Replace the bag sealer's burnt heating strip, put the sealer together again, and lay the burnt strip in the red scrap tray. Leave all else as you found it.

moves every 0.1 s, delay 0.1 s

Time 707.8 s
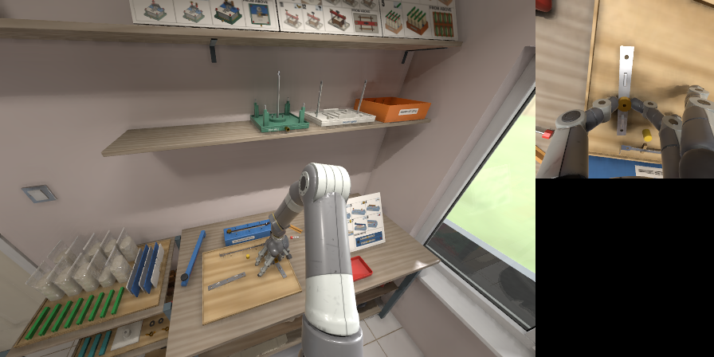C532 R511712390497600499412497453017t500478675i530608671m500519677r470595676e533561339

Rt500499500m500501500r500501500
Rt500497500m500501500r500501500
Rt500496500m500502499
R501501500t500495500m500503499
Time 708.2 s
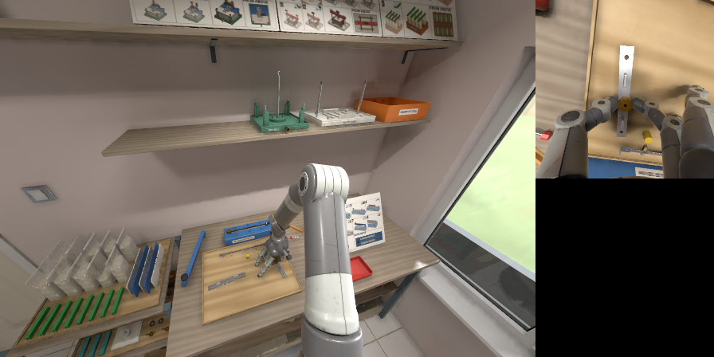C532 R511713390497600499412497453022t500477675i530608671m500522678r470596676e533561340

Rt500495501
Rt500495501
Rt500495501
Rt500495501
Rt500495501
hold
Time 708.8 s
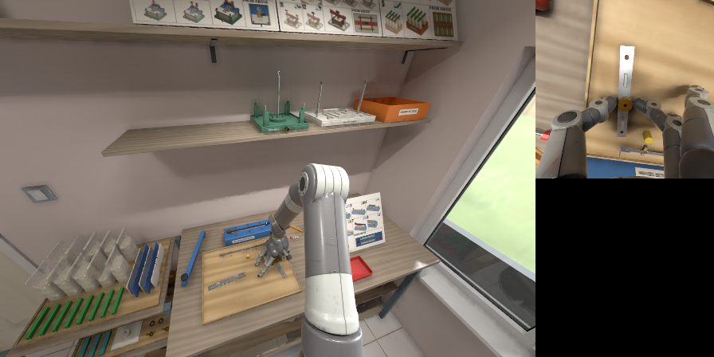C532 R511713390497600499412497453028t500473675i530608671m500524677r470596676e533561340

hold
R500485500t500495502i500508494m500502501r500514492
R498469501500502500500t500494502i500507495r500517491
R494460503500506500500t500499501i500513490r500520488e495478479
R488460506500510500500i500514489r500518486
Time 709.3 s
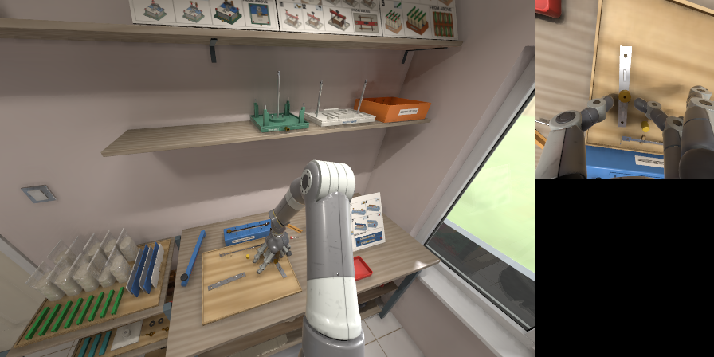C532 R510704390498600500411498455034t500468676i530612668m500526678r470610669e533557336

R480464512499517500500t500504499i500510492m500495499r500511491
R474470515499524500500i500506495m500500501r500508493
R471479518499528499500t500502500m500501500
R469487518500529499500t500501500
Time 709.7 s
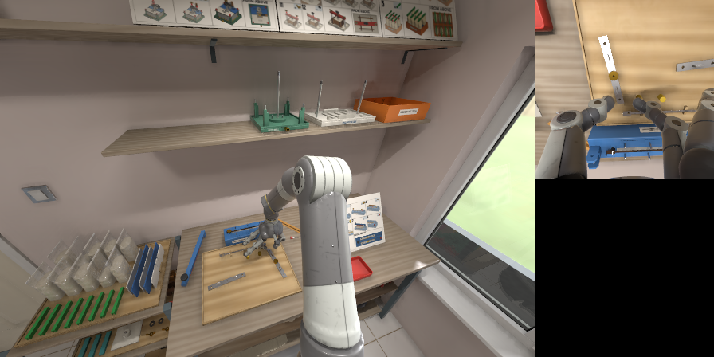C532 R501689396497600500401498484030t500471676i530624658m500524678r470624658e527551329

R468494518500529500500
R469497518500529500500
R469499518500529500500
R468500518500529500500
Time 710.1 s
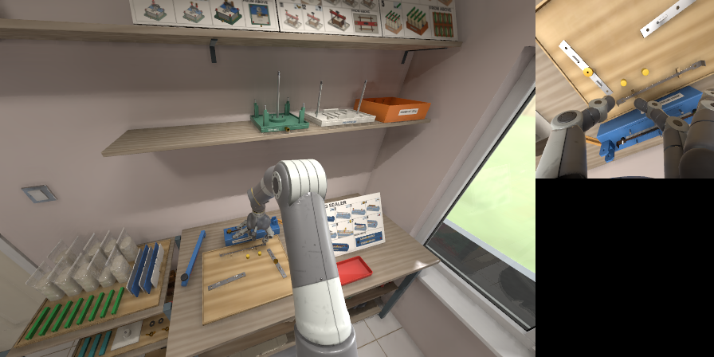C532 R487686404498600501404498529031t500471676i530623658m500526678r470625657e516554331

R468500518500529500500
R468500518500529500500
R469500518500529500500
R469500518500529500500
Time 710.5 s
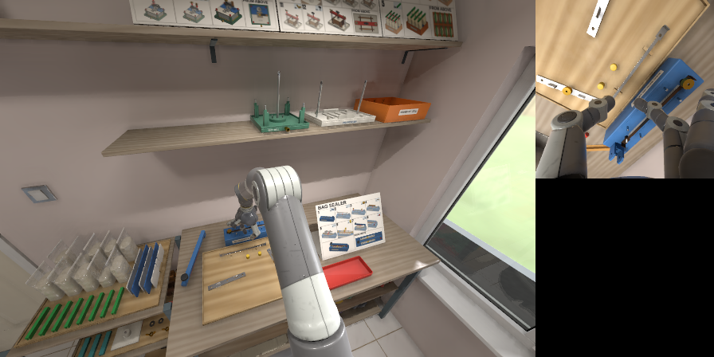C532 R472686412499600500428499569032t500471676i530623658m500526678r470625657e505561335

R469500518500529500500
R469500518500529500500
R469500518500529500500
R469500518501529500500
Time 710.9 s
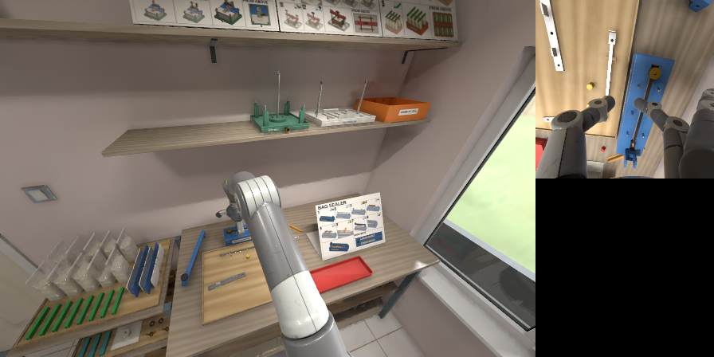C532 R458686420500600500466500594032t500471676i530623658m500526678r470625657e493570339

R469501517501528500500
R472503516500525500500
R480511512500518501500
R489518507501510501500
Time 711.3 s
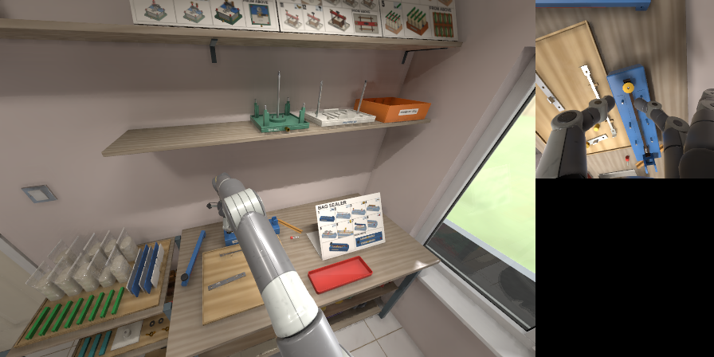C532 R446687427500600499507501600032t500471676i530623658m500526678r470625657e483583342

R496513502501504500500
hold
hold
R501499500500500501500
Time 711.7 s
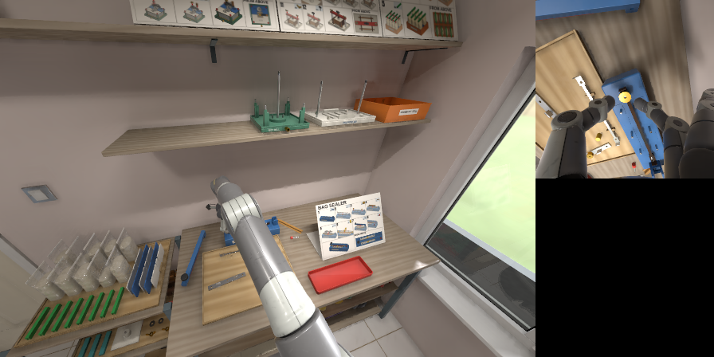C532 R444692428500600500513500599032t500471676i530623658m500526678r470625657e481589344

hold
hold
R500506501
R500511501
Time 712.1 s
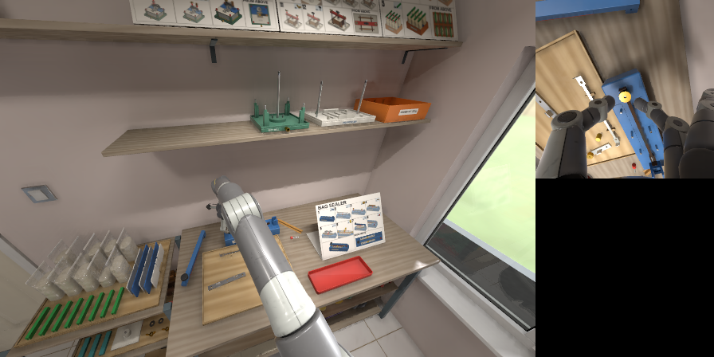C532 R444692429500600500513500599032t500471676i530623658m500526678r470625657e481589344

R500513501
R500510500501500500500
R501509500
R500509500500502500500t500504500m500496500
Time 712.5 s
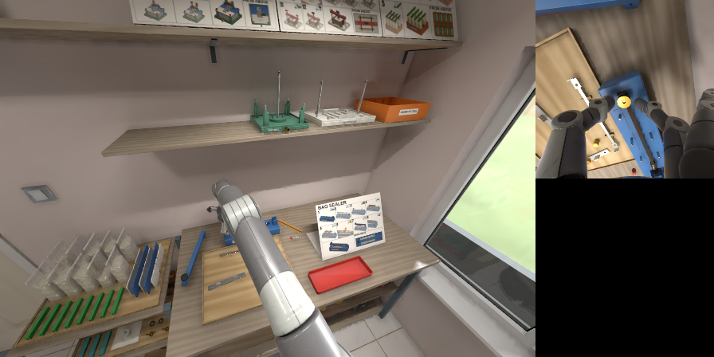C532 R444697429500600500513500599032t500471676i530623658m500526678r470625657e481591345

R500507500500511500500t500505500m500495500
R500502500500519500500t500505500
R500499499500513500500t500505500m500495500
R500499500500500500500t500502499m500497499
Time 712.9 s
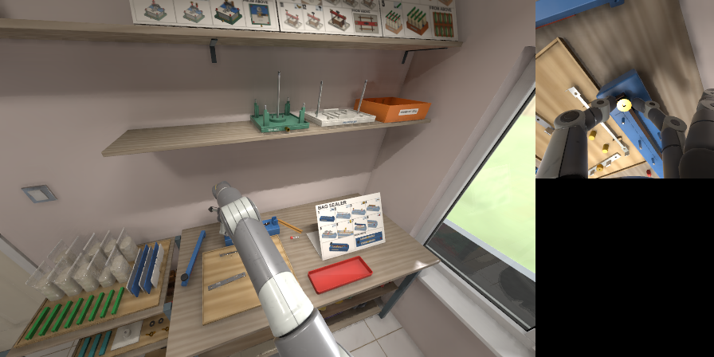C532 R444699429500600500531500595023t500475676i530623658m500522678r470625657e480593345

R501500501500478500500t500507497i500499501m500488495r500496504
R501500500500458500500t500513495i500495504m500479491r500493506
R500499500500450500500t500517493i500491507m500476489r500493506
R500499500500449500500t500517493i500492507m500476489r500492506
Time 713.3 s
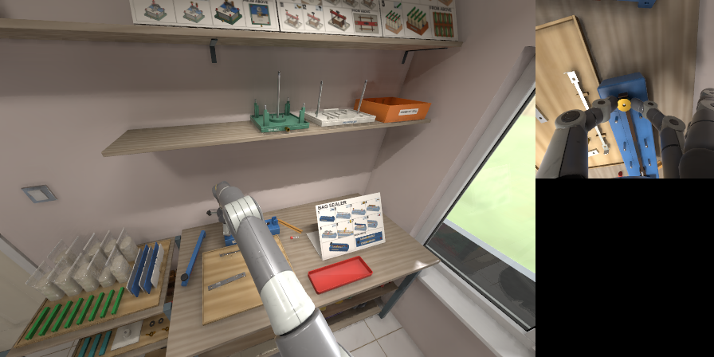C532 R444699429500600500488500599018t500477675i530620661m500519677r470620661e482592345

R500499500500449500500t500518493i500492506m500475489r500492506
R500499500500450500500t500515494i500494504m500479491
R500499501500467500500t500506498i500499500m500491497r500501500
Rt500499500i500505496m500501500r500505496
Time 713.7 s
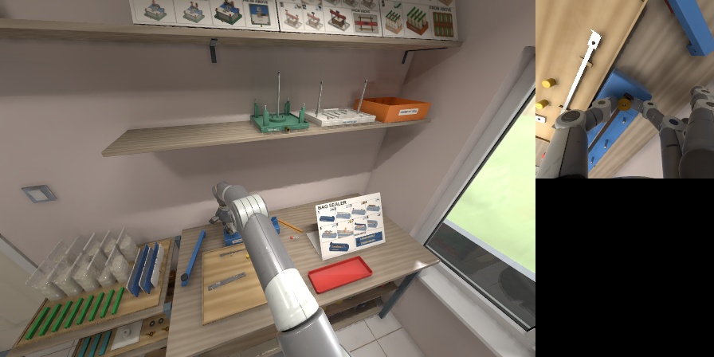C532 R444699429500600500424500565017t500478675i530610668m500518677r470612667e486592348

Rt500498500i500506496m500502500
R500499500500503500500m500502500
R500500500500519500500
R500500500500540500500
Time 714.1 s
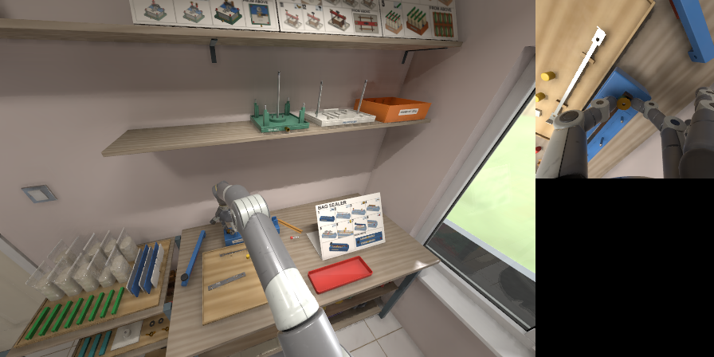C532 R444699429500600500425500566022t500475675i530617664m500520677r470617663e486592348

R500501499500550500500
R500500499500551500500
R499500500500551500500
R500500500500550500500t500500501i500505496m500502501r500505496
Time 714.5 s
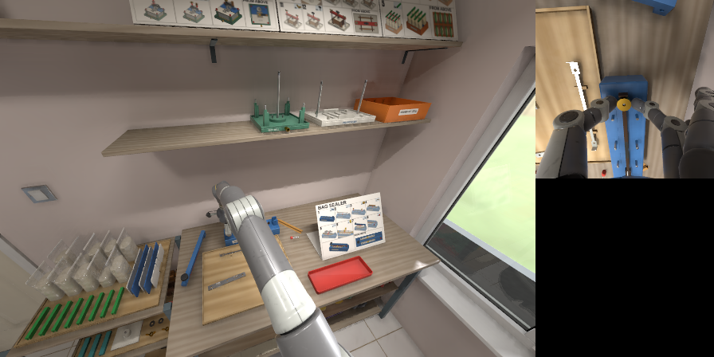C532 R444699429500600500490500600023t500475675i530617664m500521677r470617663e483592346

R500500500500536500500i500508493m500501500r500507494
R500499500500515500500t500507498i500503497m500490497r500502498
R500500500500488500500t500515495i500498502m500478492r500493505
R501500500500463500500t500518493i500492506m500473489
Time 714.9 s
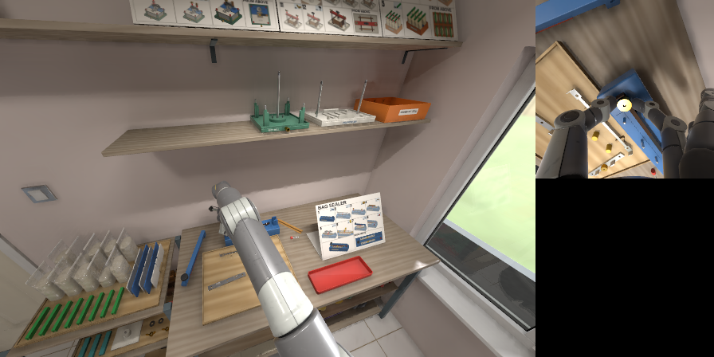C532 R444699429500600500530500595020t500476675i530621660m500520677r470621659e480593345

R501499500500451500500i500492506m500476490r500492506
R501499500500448500500t500516494i500492506m500478491r500492505
R501499500500449500500t500514495i500492505m500481492r500492505
R501499501500449500500t500513495i500492505m500482493r500492505
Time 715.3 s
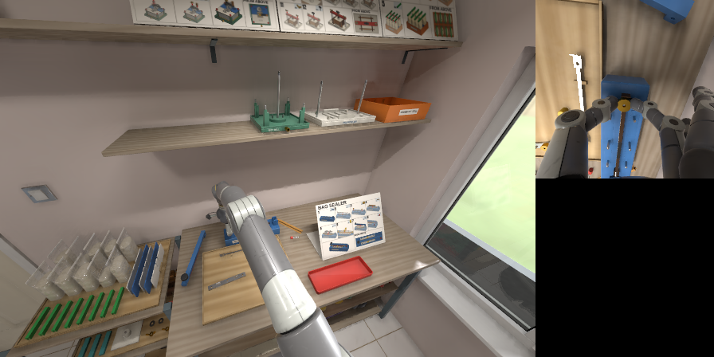C532 R443699429500600500457500590018t500477675i530613667m500518677r470611667e483592346

R501499501500459500500t500507498i500498501m500490497r500498501
R501499502500481500500t500501500i500505497m500499500r500504498
R501500502500506500500t500499500m500501500
R501500501500532500500t500499500m500501500
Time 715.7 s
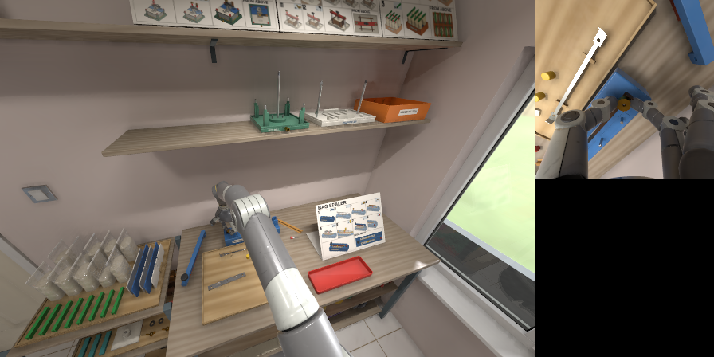C532 R444699429500600500422500563020t500475676i530611668m500519677r470609668e487592348

R500500501500548500500r500501499
R500500500500552500500
R500500499500552500500t500500499m500500499
R500500500500551500500
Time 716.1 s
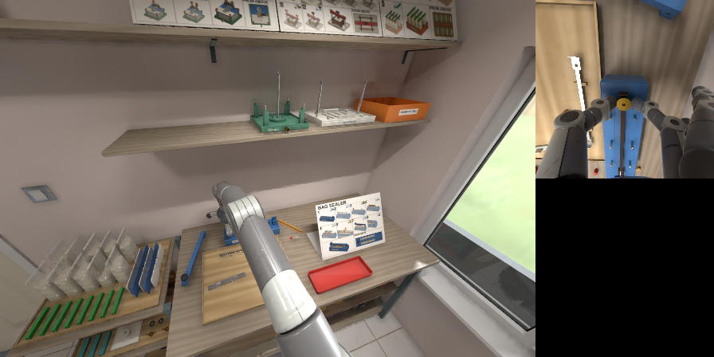C532 R444699429500600500482500598023t500475676i530613666m500521677r470611667e483592346

R500500500500544500500t500502499i500512491m500499500r500513490
R500500500501524500500t500509498i500507494m500488497r500509494
R500499500501499500500t500515495i500499500m500478492r500500501
R500499500500472500500t500518494i500494505m500474489r500492506
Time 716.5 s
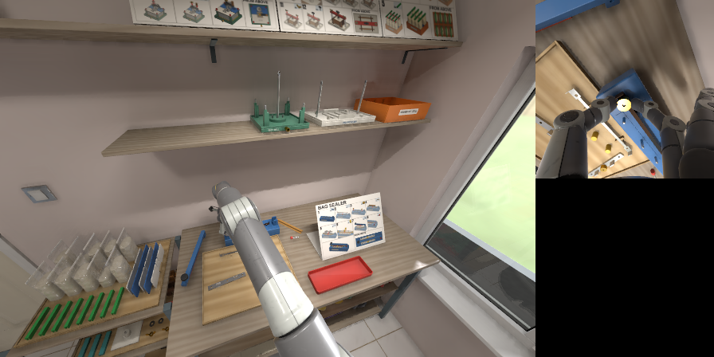C532 R444699429500600501532499595019t500477675i530619662m500519677r470621660e480593344

R500500500500454500500t500515494i500495504m500477490
R500499500500449500500t500514495i500497502m500479491r500492505
R500499500500449500500t500513496m500482493r500492505
R500500500500449500500t500512496i500497502m500483494r500492505
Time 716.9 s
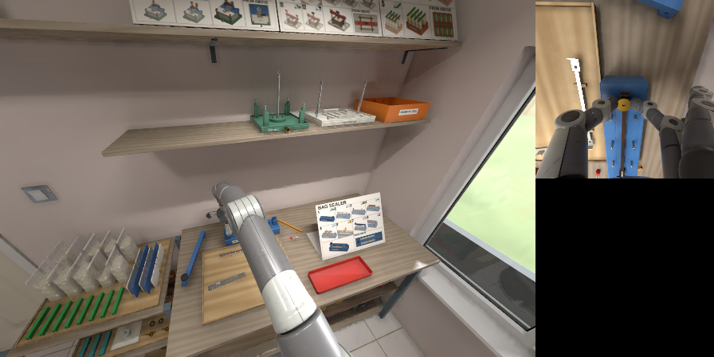C532 R444699429500600500465500594017t500477675i530610669m500518677r470610668e483592346

R500500500500453500500t500509498m500488496r500495503
R501500501500472500500t500503499i500501500m500496499r500502499
R500500501500495500500t500499500m500501500r500505497
R500500501500522500500t500498500m500502500
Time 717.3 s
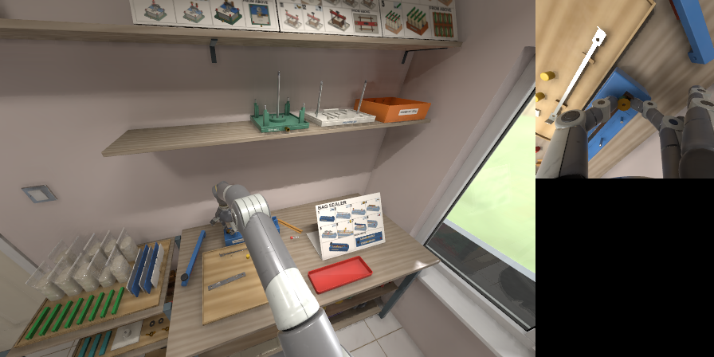C532 R444699429500600500421499562019t500476676i530610669m500519677r470606671e487592348

R501500500500544500500t500499499
R500500499500552500500
R500500500500552500500
R499500500500551500500m500499499
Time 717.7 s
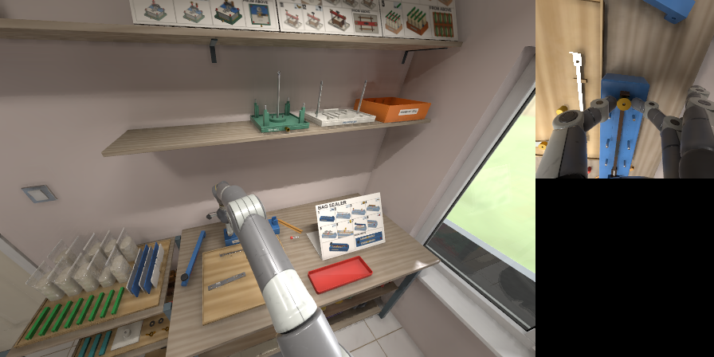C532 R444699429500600501475499597023t500474675i530609670m500521677r470609669e484592347

R500500500500549500500t500500501i500513490m500499501r500516488
R500500500500532501500t500503501i500516487
R500500500500511501500t500500501m500499500r500512491
R501500500500501500500t500507497i500504496m500488495r500499501
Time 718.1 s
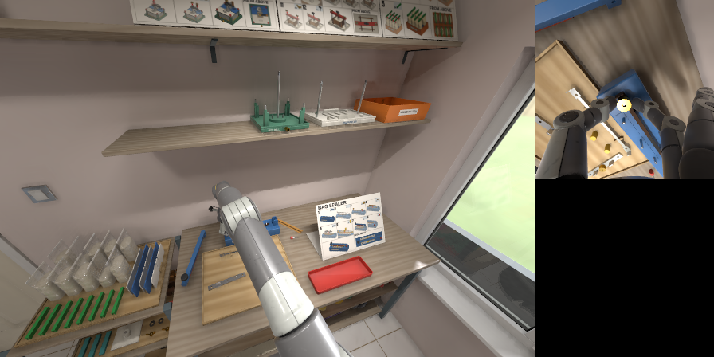C532 R444699429500600500533500595023t500475676i530620661m500521678r470623659e480593345

Rt500512495i500497503m500480491r500493506
Rt500511496i500493506m500483493r500490508
Rt500511496i500493506m500482493r500491507
R500499499500498500500t500507498i500492506m500487496r500493505
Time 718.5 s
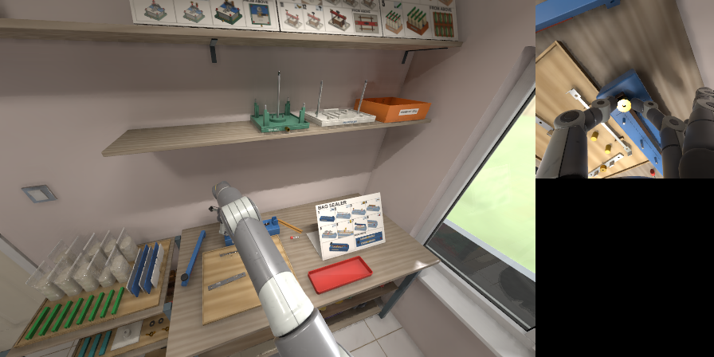C532 R444699429500600500532500595019t500476675i530616664m500519677r470614666e480593345

R500499499500482500500t500506498i500493505m500490497r500496502
R501499500500461500500t500507498m500487496
R501499500500450500500t500509498m500485495
R501500500500448500500t500510497m500483494
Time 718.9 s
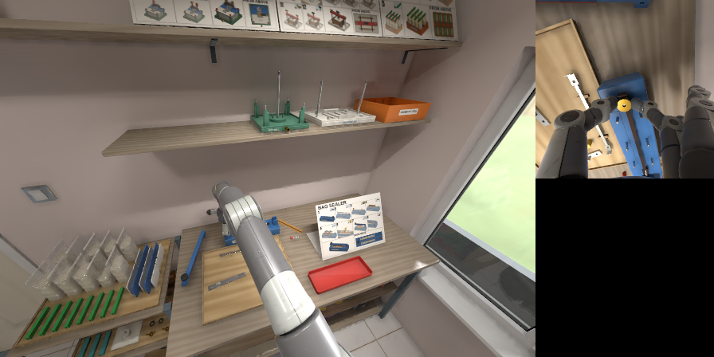C532 R444699429500600500482500598019t500476675i530608670m500519677r470603673e483592346

R501500500500449499500t500512496m500482493r500505497
R501500501500450499500
R501500501500463500500t500506498m500491497r500502499
Rt500499500m500501500r500498501
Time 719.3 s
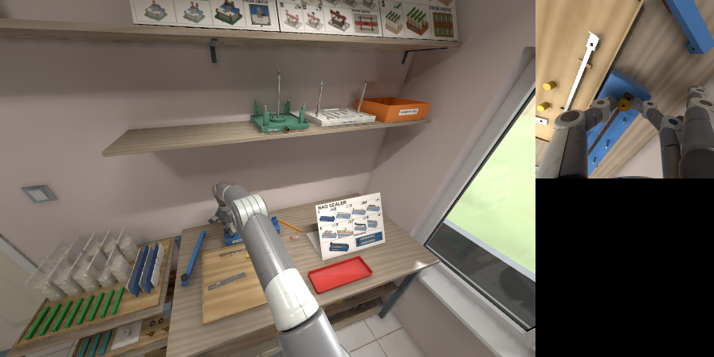C532 R444699429500600500425500567019t500476675i530608670m500518677r470606672e486592348

R501500501500512500500t500498500m500502500
R501500501500537500500t500498500m500502500r500498501
R500500500500550500500
R499500500500552500500i500502499m500502500r500503499
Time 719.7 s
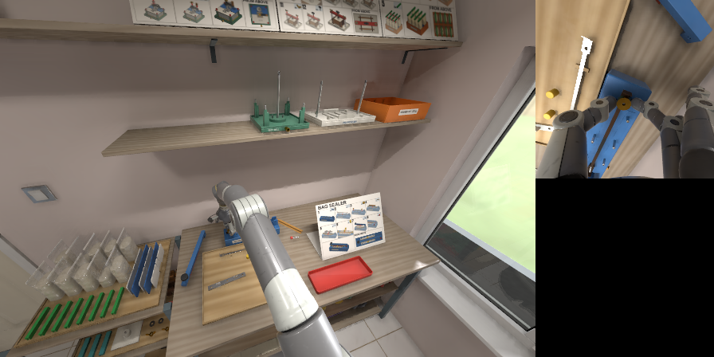C532 R444699429500600500448500586024t500474675i530608670m500521678r470603673e486592347

R500500500500551500500i500508494r500511493
R500500500500551500500m500503500r500512492
R500500500500541501500i500515488m500500501r500518486
R500500500500519501500t500504499i500512490m500493498r500512490
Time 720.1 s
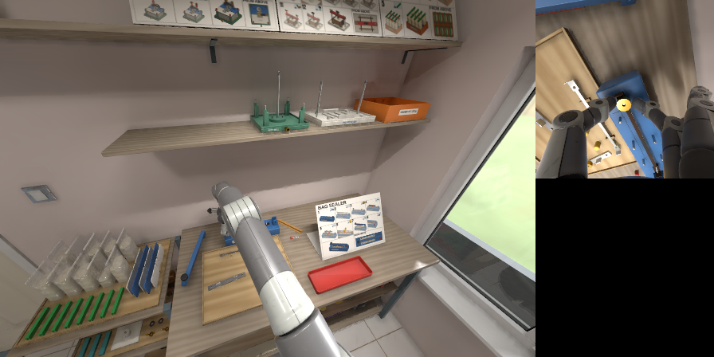C532 R444699429500600500524500597026t500473675i530613667m500523678r470613667e481593345

R500499500500493500500t500502500i500510491m500498500r500509492
R500499500500468500500t500503499i500504496m500495498r500503497
R500500499500452500500t500509497i500500499m500486495r500496503
R501500500500448500500t500516494i500497503m500475489r500493506
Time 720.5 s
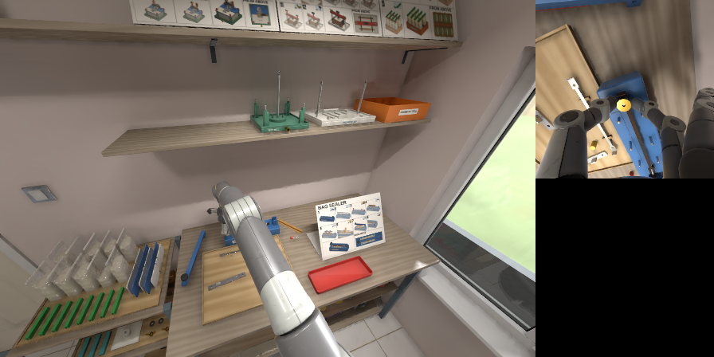C532 R444699429500600500490500600020t500476675i530619662m500520677r470623658e483592346

R501500500500449500500t500516494i500494505m500475489r500492506
R501500500500450500500i500494504m500476490r500492506
R501499500500456500500t500510497i500497503m500484494r500497503
R502499501500476500500t500502499i500502498m500496499r500503498
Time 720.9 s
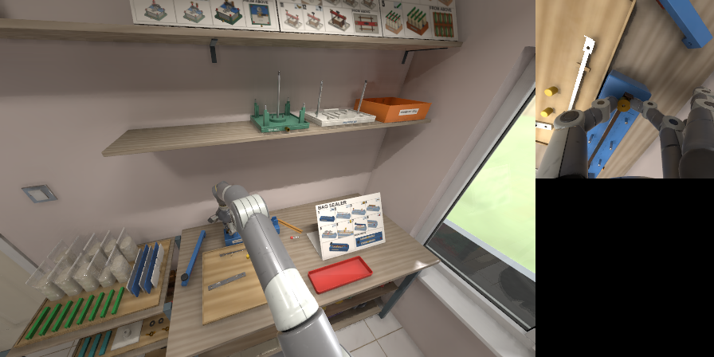C532 R443699429500600500430500571018t500477675i530612667m500518677r470614665e486592348

R501500501500501500500t500499500i500504497m500501500r500505496
R501500501500528499500t500499500i500502499m500501500r500504496
R501500501500546499500r500501499
R500500500500551500500i500501499r500501499
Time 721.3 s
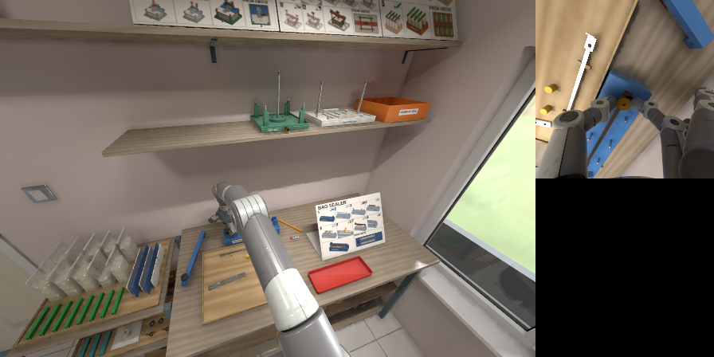C532 R444699429500600500442500581022t500475675i530616665m500520677r470615665e486592348

R500500500501551500500r500501499
R499500500500551500500r500501499
R499499500500547501500t500501500i500511491m500497499r500512490
R500500500500528500500t500508498i500509493m500487496r500510492
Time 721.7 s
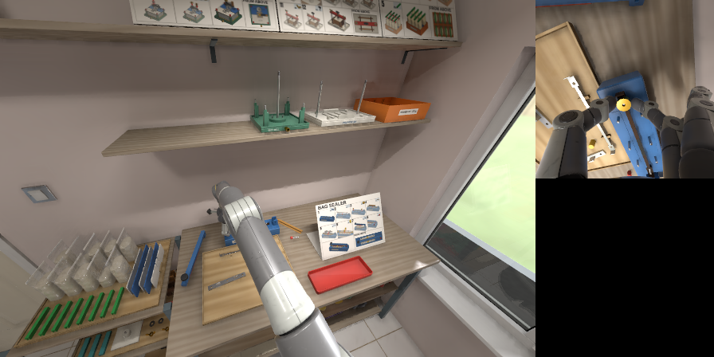C532 R444699429500600500517500599023t500475675i530613667m500520677r470611668e482593346

R501499499500505500500t500515495i500504497m500477491r500505496
R500500499500478500500t500517494i500494504m500475489r500497502
R500499499500456500500i500491507r500494504
R500499500500449500500t500514495i500492506m500478491r500495503
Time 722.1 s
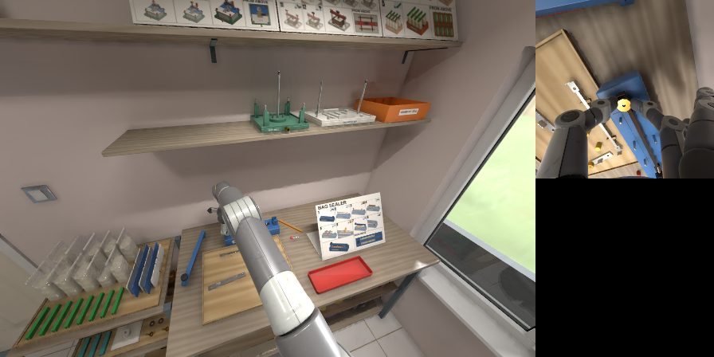C532 R444699429500600500509500600017t500477675i530616665m500518677r470613667e481593345

R501499500500449500500t500512496i500492505m500481493r500498501
R501499500500449500500t500511496i500494504m500482493
R501500500500450500500t500509497i500497502m500485495
R501500501500467500500t500504499i500502499m500494498r500503498
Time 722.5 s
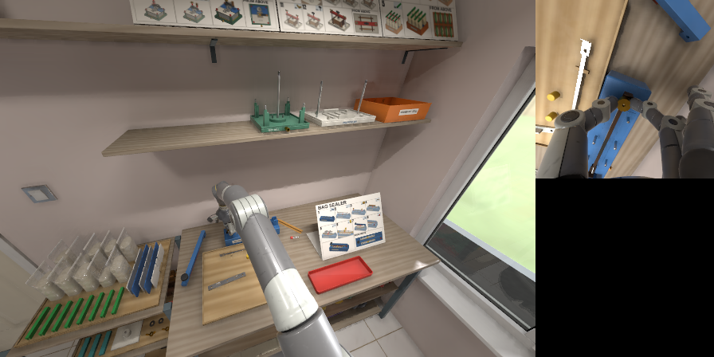C532 R444699429500600500434500575018t500477675i530607670m500518677r470603673e486592347

R501500501500490500500t500499500i500503498m500501500r500502499
R501500501500518500500t500498500i500503498m500502500
R501500501500541500500
R500500500500550500500
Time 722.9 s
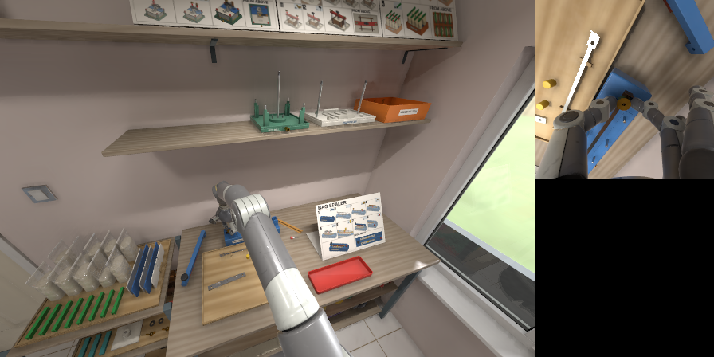C532 R444699429500600500436500577022t500475675i530610669m500520677r470604673e487592348

R499500499500551500500i500501499m500500499r500502499
R499500499500551500500i500501499e486502493
R500500500500551500500t500500501i500505496m500501501r500505497
R500500500500537500500i500514489m500501501r500519485
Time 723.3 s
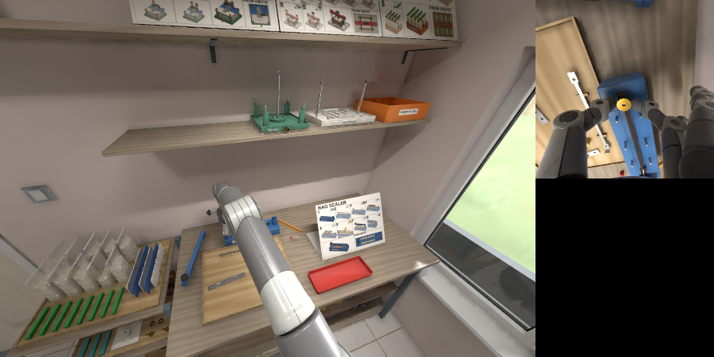C532 R444699429501600500520500598024t500474675i530612667m500521677r470606672e480593345

R500500500500515501500t500507498i500509493m500489497r500516487
R500499500500488501500t500515494i500499501m500478491r500508494
R500499500500463500500t500518493i500493506m500473488r500492506
R500499500500451500500t500515494i500492506m500477490r500492506
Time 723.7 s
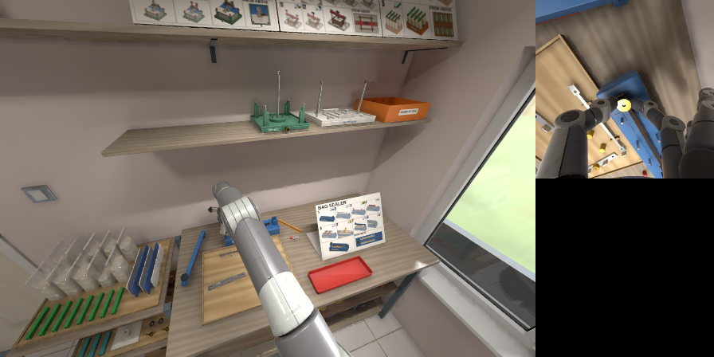C532 R444699429500600500516500599019t500477675i530619662m500519677r470620661e480593345

R501499500500448500500t500514495i500493505m500478491r500492506
R501499500500448500500t500513496i500494504m500480492r500492505
R501499500500449500500t500512496m500481493r500492505
R501499500500460500500t500507498m500489497r500497502
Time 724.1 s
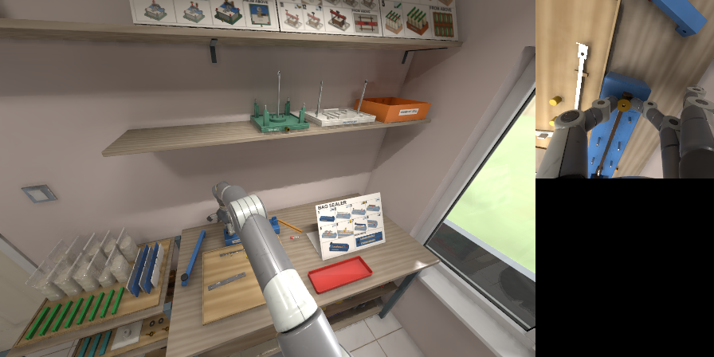C532 R444699429500600500440500580018t500477675i530606672m500518677r470609669e485592347

R501499501500481500500t500501500i500504497m500499500r500505497
R501499501500506500500t500499500m500501500
R501500501500532500500t500499499m500501499
R500500500500548500500
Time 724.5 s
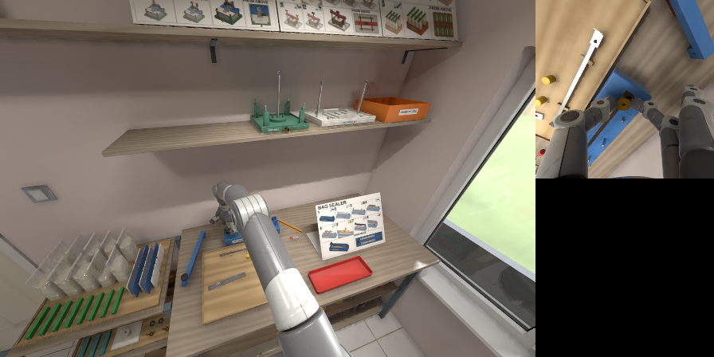C532 R444699429500600500430500571021t500475676i530604673m500520678r470611668e486592348

R499500499500552500500
R499500499500543500500
R500500500500522500500
R500500500500506500500
